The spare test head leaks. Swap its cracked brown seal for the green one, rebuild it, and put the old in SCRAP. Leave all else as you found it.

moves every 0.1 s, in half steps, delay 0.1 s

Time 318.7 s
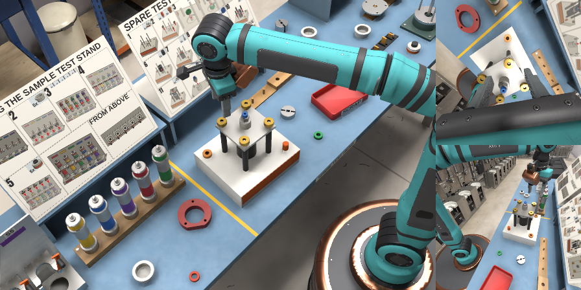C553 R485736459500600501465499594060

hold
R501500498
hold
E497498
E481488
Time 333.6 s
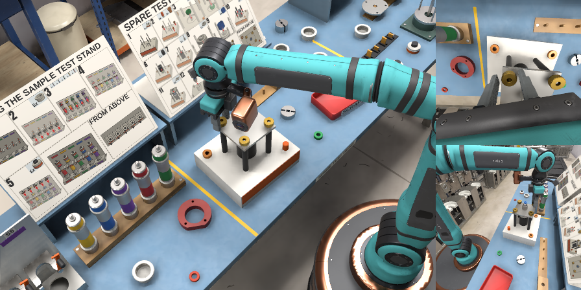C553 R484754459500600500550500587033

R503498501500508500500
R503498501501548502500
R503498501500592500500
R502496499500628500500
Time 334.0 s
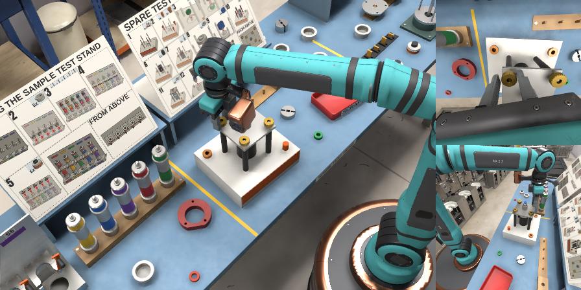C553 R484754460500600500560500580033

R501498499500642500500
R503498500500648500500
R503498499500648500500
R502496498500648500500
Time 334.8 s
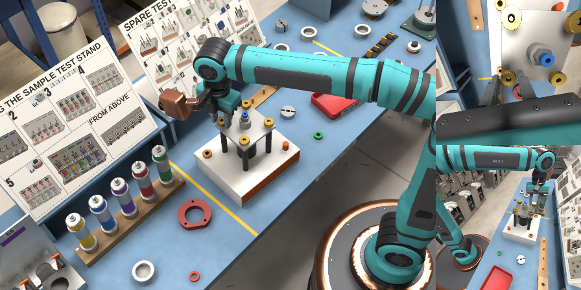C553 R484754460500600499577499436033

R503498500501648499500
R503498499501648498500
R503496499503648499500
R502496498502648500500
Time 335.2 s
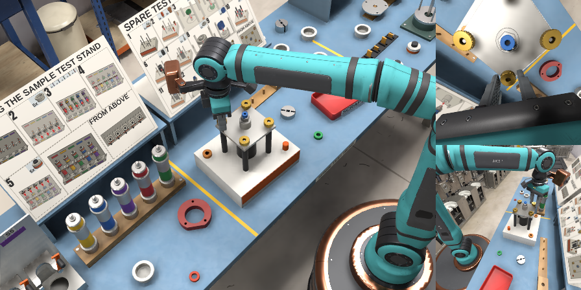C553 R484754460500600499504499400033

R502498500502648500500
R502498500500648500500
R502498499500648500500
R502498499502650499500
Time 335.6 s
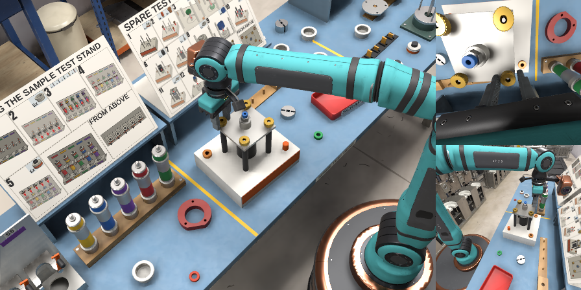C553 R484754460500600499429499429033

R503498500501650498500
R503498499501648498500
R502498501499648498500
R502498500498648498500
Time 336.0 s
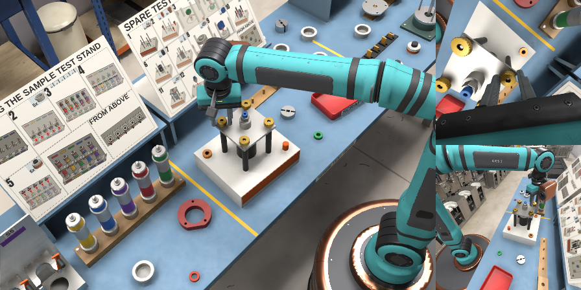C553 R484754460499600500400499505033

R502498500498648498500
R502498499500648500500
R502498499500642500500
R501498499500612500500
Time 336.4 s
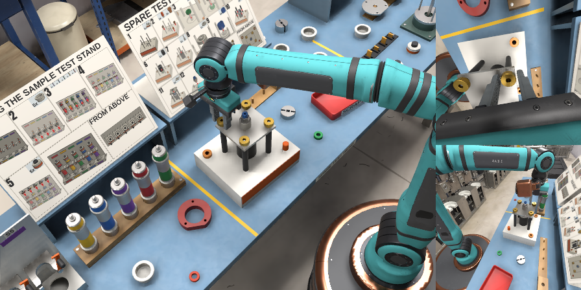C553 R484754460499600500437500577033

R501498498498572499500
R503498499498536499500
hold
hold
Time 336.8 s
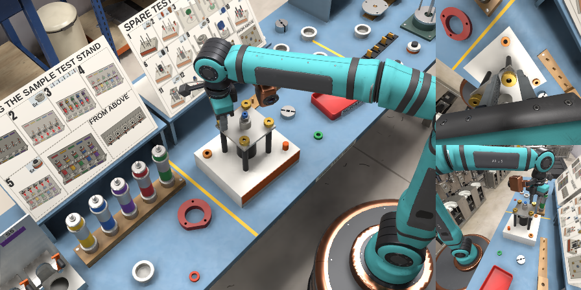C553 R484754459500600500474500596033

R502498501500500500467
hold
hold
hold
R501498498500492500500
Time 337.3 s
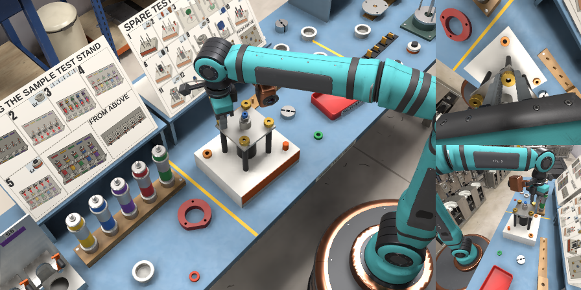C553 R484754460500600500474500597024

R501498498500454500500
R501498498500410500500
R501496498500374500500
R501496498500358500500
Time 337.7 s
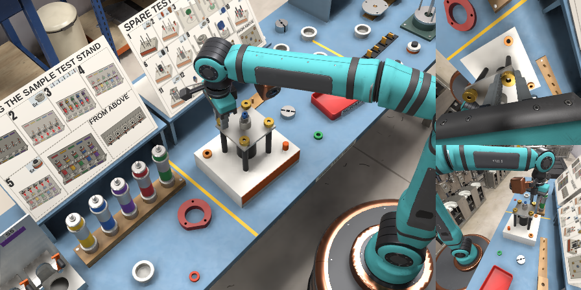C553 R484754460500600500448500586024

R501498498500352500500
R502498499500350500500
R502498499501350502500
R500498500501350502500
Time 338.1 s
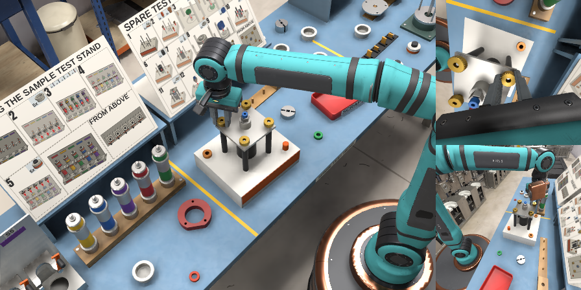C553 R484754459500600500402500521024

R500498500500350502500
R500498500500350502500
R500496500499352502500
R500496500499352502500
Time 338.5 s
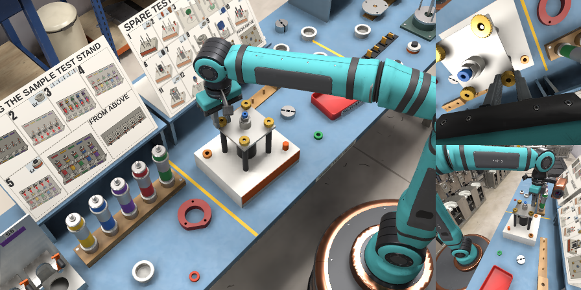C553 R485754460500600500419500441024

R500496500499352501500
R499496498498350501500
R499496498498350501500
R500496498498352502500
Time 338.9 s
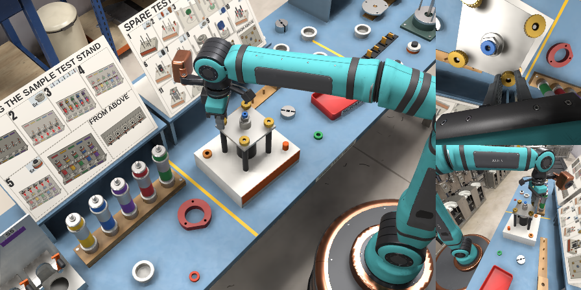C553 R485754460501600500490500401024

R500498498498352502500
R500498498498352501500
R499498497497352501500
R500498497499352502500
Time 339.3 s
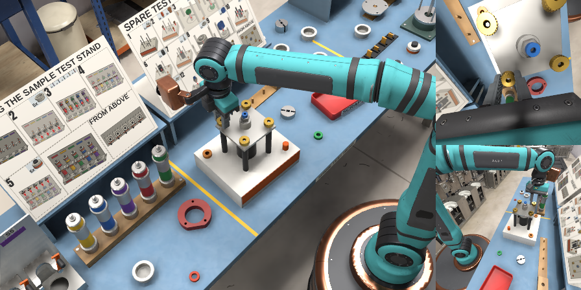C553 R485753460500600500567500425024

R500498497498352501500
R499498498498350501500
R499496498498350501500
R500496498498350500500
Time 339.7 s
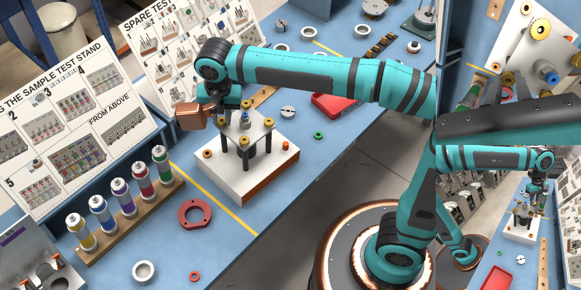C553 R484753460500600500600500499024

R500496498498352500500
R501496498500358500500
R501498498500390500500
R501498499500428500500
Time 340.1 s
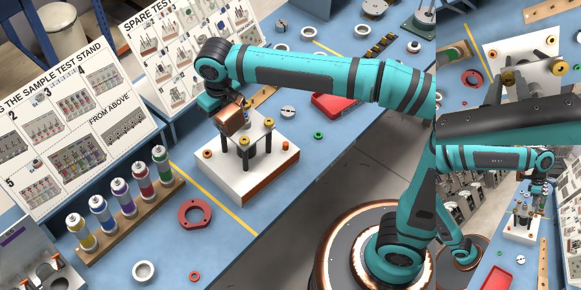C553 R484753460499600500569500572024

R500498497499464498500
hold
hold
hold
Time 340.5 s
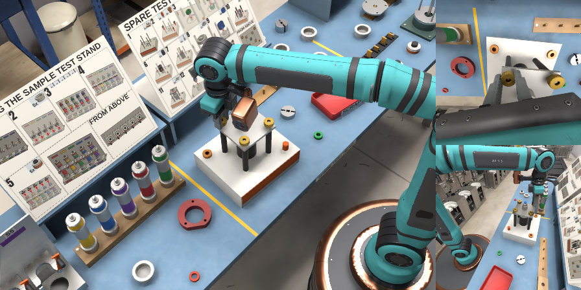C553 R484753460500600500550500586024

R501498497500500500500
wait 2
R502498499500500500515
R502498499500500500509
hold
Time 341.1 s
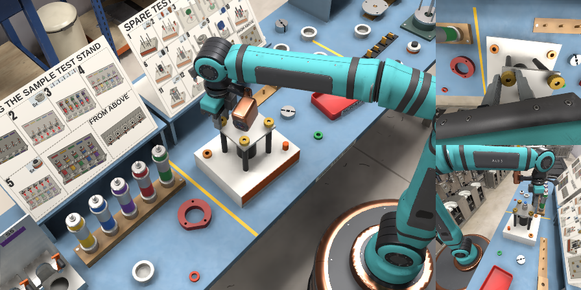C553 R484753460500600500550500587038

hold
R502496499500526500500
R502496499500570500500
R502498499500612500500
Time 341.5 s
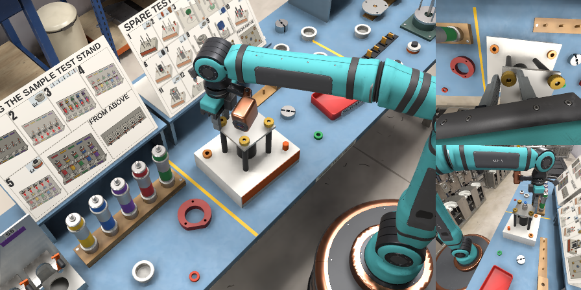C553 R484753460500600500552500586033

R502498499500638500500
R503498500500646500500
R503498499500648500500
R503498499499648502500
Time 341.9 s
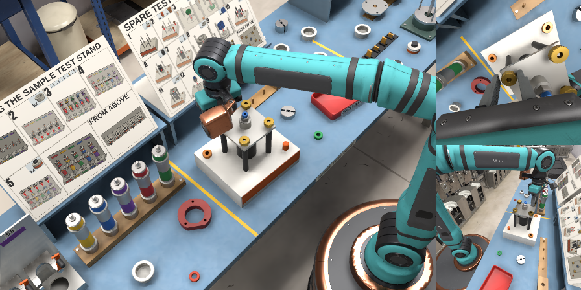C553 R484753459501600500594500534033

R502498500500648502500
R502496500500648502500
R502496499500650500500
R502498499500650500500
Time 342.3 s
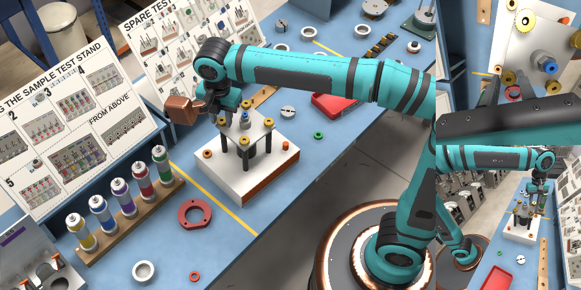C553 R484753460500600499589499454033

R502498499500648500500
R503498500502648501500
R503498499502648501500
R502498500502648499500
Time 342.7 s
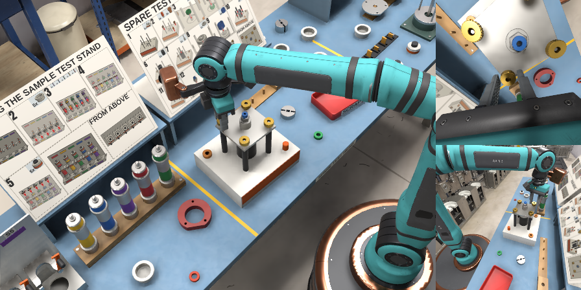C553 R484753459500600499525499403033

R502498500500648498500
R502498500500648498500
R502498499502648499500
R502498499502650499500
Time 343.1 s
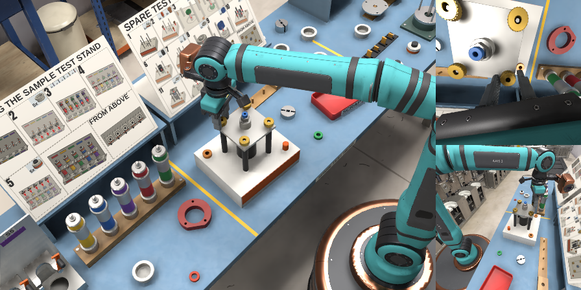C553 R484753460500600499445499416033

R501498499501650499500
R503498499501648498500
R503498499501648498500
R502498500500648498500
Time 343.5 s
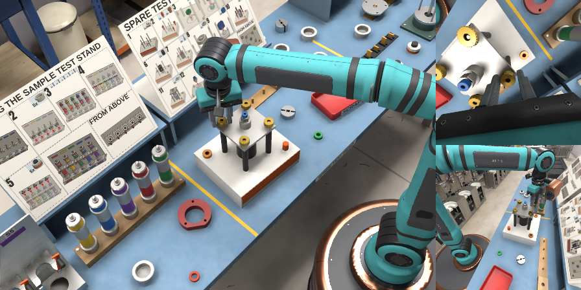C553 R484753460500600500401499485033

R502498500500648500500
R502498499500648500500
R502496499498648501500
R502496499497628500500
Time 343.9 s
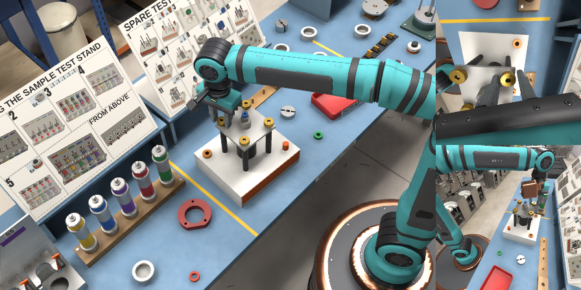C553 R484753460500600500422499563033

R501498498498592499500
R503498499498554499500
hold
hold
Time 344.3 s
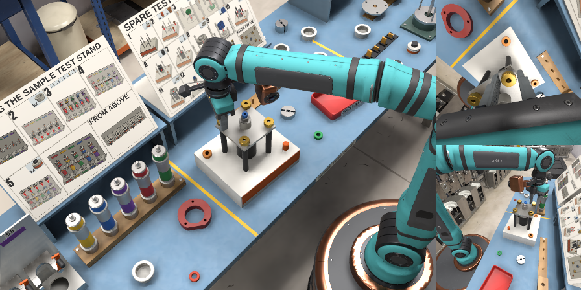C553 R484753459500600500471500596033

hold
R502498501500500500467
hold
hold
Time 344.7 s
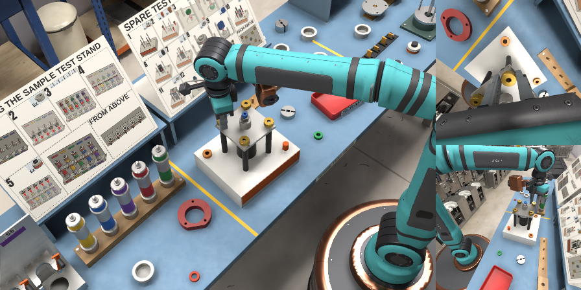C553 R484753460500600500475500597024

hold
R502498499500474500500
R502498499500430500500
R501498498500388500500
R501498498500364500500
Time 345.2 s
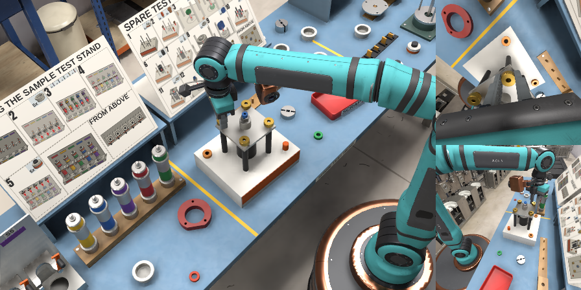C553 R484753460500600499463500593024

R501498498502356501500
R501498499501352501500
R502498499501352502500
R500498500501352502500
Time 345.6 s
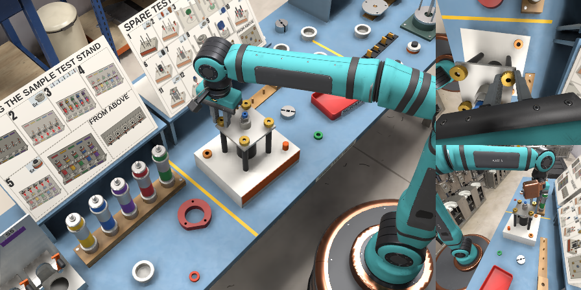C553 R484753459500600500408500540024

R500498500500352502500
R500498500500352502500
R500498500500350502500
R500498500499350502500
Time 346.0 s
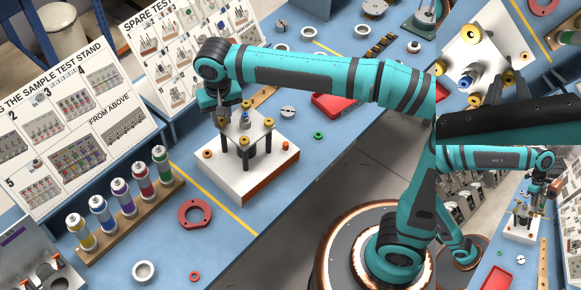C553 R485753459501600500409500459024

R500498500499350502500
R500498500498352501500
R499498498498352501500
R499498498499352502500
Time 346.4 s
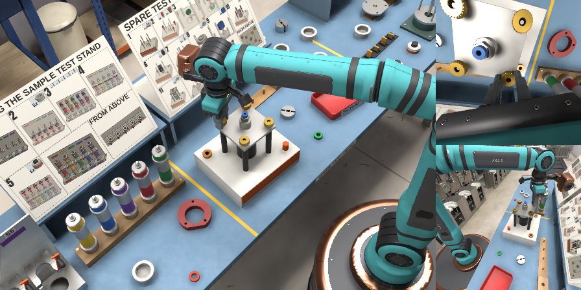C553 R485753460501600500469500405024

R500498498498352502500
R500498498498352502500
R501498498497352501500
R499498497497350501500
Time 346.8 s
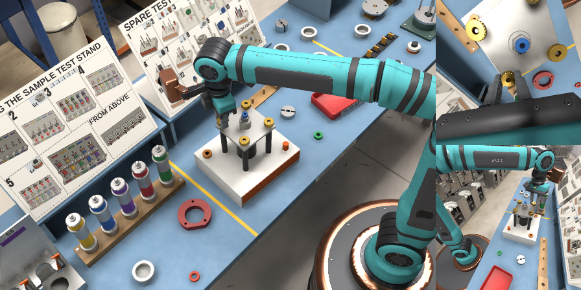C553 R485753460500600500550500413024

R500498497499350501500
R500498497498350501500
R499498498498352501500
R500498498498352500500
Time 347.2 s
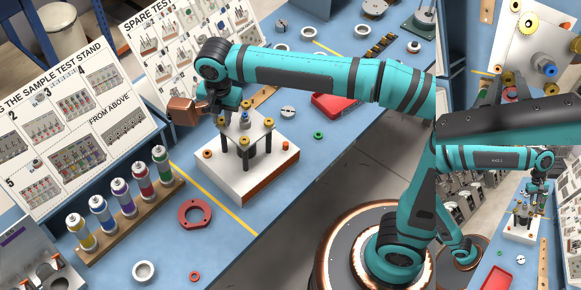C553 R484753460500600500598500479024

R500498498498352500500
R500498498500352500500
R501498498500372500500
R501498498500408500500
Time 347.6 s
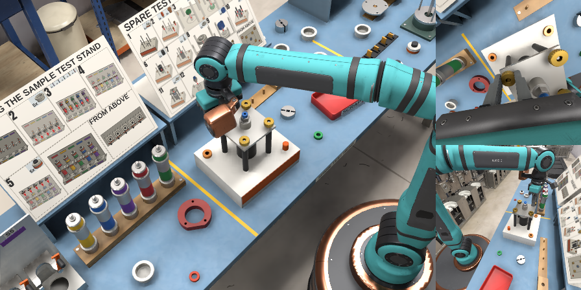C553 R484753460499600500581500558024

R501498499499446499500
hold
hold
hold
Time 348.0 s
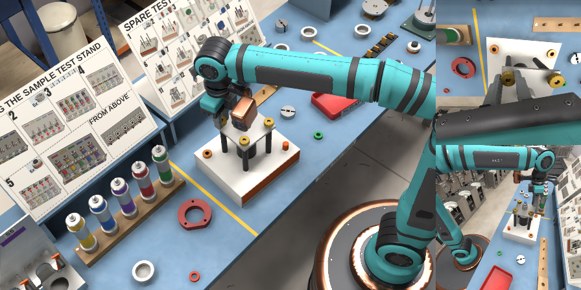C553 R484753460500600500551500586024

hold
hold
R501498497500500500514
R501498497500500500509
hold
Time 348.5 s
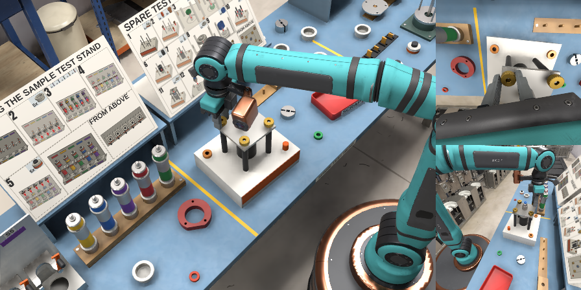C553 R484753460500600500550500587038

hold
R503498501500526500500
R503498501500570500500
R503498501500612500500
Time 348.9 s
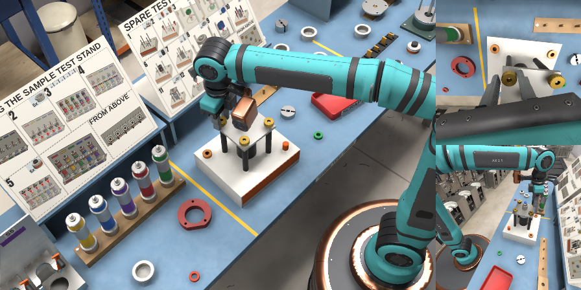C553 R484753459500600500552500585033

R502498499500636500500
R501498499500644500500
R503498499500648500500
R503498499500648500500
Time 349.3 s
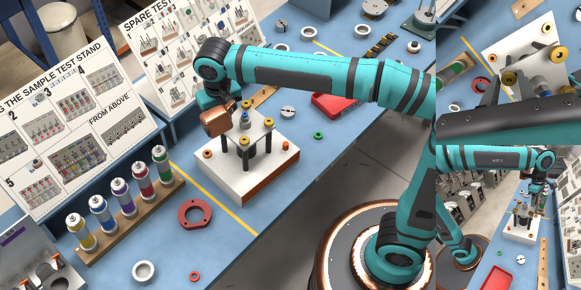C553 R484753459500600500594500534033

R502496500500650502500
R502496500500648502500
R502496499501648502500
R502498499500648500500
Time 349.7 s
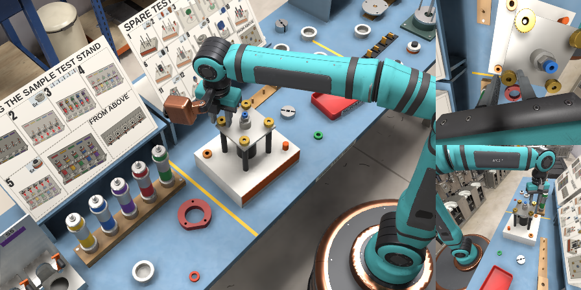C553 R484753460500600500589499453033

R502498499500650500500
R503498500500650500500
R503498499502648501500
R502498500502648500500
